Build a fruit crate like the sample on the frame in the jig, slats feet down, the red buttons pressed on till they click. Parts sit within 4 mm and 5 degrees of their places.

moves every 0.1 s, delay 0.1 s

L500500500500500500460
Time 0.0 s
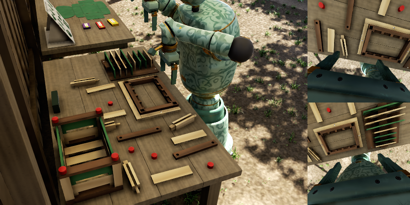C536 R495638610499600500466500594110e473598676 L517665530501600500465500594110e578613491

L499500494500500500460
L497502484500500500465e501513495
R501499500 L495505471e503524491
L494507459e505530490
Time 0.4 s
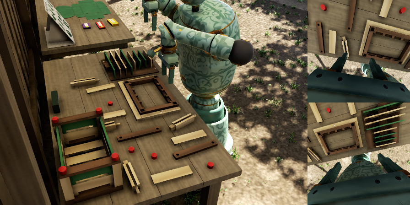C536 R495638610499600500466500594110e472598676 L516665525501600500466500594066e578615490

L495509451e510530491
L497512447
L500513446499501500500
L503514446
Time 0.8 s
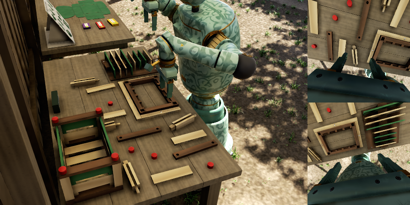C536 R495638610499600500466500594110e473598676 L513670504501600501466499594066e581627486

L505516446
L507517448
L509518449
L511519450499501500500
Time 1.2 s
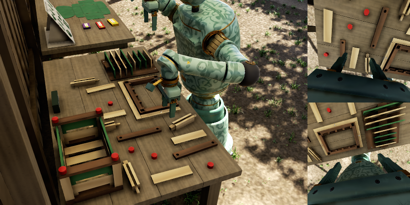C536 R495638610499600500466500594110e473598676 L515676484501600501466499594066e586634485

L513521450
L514522451
L515523453
L517526454
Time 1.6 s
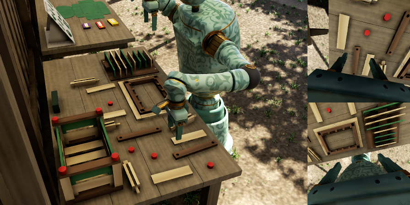C536 R495638610499600500466500594110e473598676 L520686460501600501467499594066e587638485

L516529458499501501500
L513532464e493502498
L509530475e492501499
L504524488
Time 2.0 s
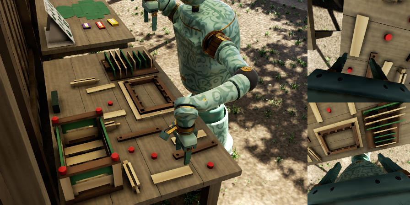C536 R495638609499600500466500594110e473598676 L527700443500600501468499595066e586640485

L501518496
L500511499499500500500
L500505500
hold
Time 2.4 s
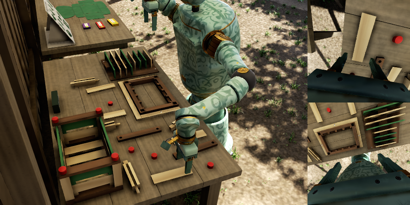C536 R495638610499600500466500594110e473598676 L527707441500600501468500595066e584641485

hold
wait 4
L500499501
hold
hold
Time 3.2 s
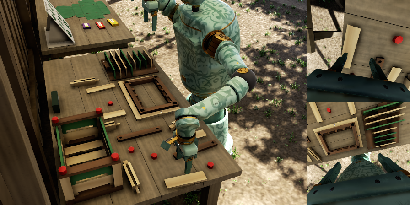C536 R495638610499600500466500594110e473598676 L527707441500600500468500595066e584641485

L500498500
L500490500
L500479500
L501466501
L501456501
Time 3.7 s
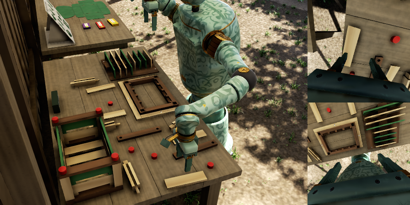C536 R495638610499600500466500594110e473598676 L527702441500600500468500595066e584640485

L502451500
L502448500501501500500
L503447499
L503447499500501500500e491479503
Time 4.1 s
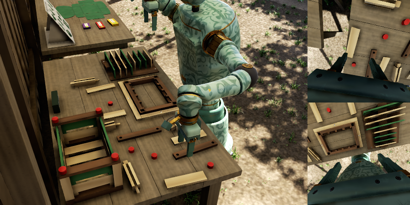C536 R495638610499600500466500594110e473598676 L528682441500600500468500595066e584636485

L504448498
L506447498
L508448497500501499500
L510451495
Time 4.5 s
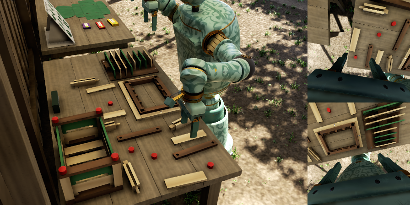C536 R495638610499600500466500594110e473598676 L529659440499600500469499595066e580627486

L511461495
L512474494
L512496494500501500500
L512517494
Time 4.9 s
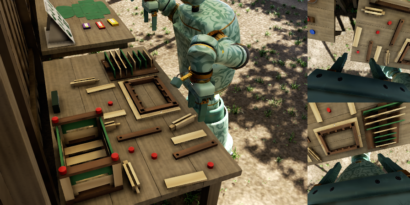C536 R495638610499600500466500594110e473598676 L534642437500600500470500595066e574617489

L510535494
L507546496
L505551498500501500500
L503551499
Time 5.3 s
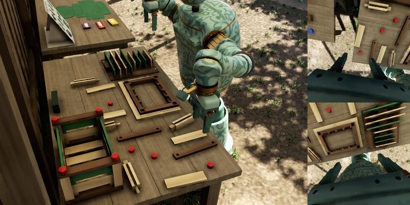C536 R495638610499600500466500594110e473598676 L537652435500600500471500596066e581627486

L502552499
L502552499
L502552499500501500500
L501551500
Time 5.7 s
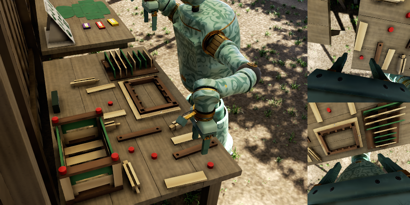C536 R495638610499600500466500594110e473598676 L539678434500600500472500596066e588637485

L501548500
L501543500
L501532500
L500522500
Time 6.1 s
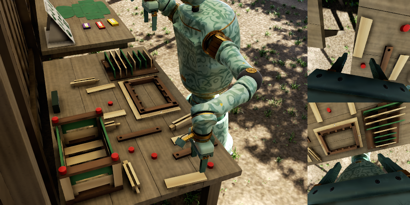C536 R495638610499600500466500594110e473598676 L539697434501600501473500596066e590642485

L500513500
L500507501
L500502501
hold
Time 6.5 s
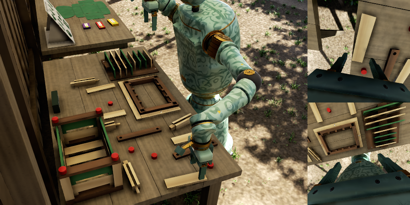C536 R495638610499600500466500594110e473598676 L539707434500600501472499596066e589643485

hold
L499509500
L497519501
L498523501
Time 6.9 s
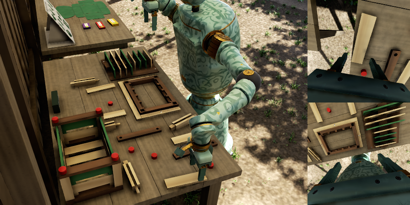C536 R495638610499600500466500594110e473598676 L539708434500600501472499596066e589643485

L500521500499501500500e495500498
L500515500
L500507500
L501503501
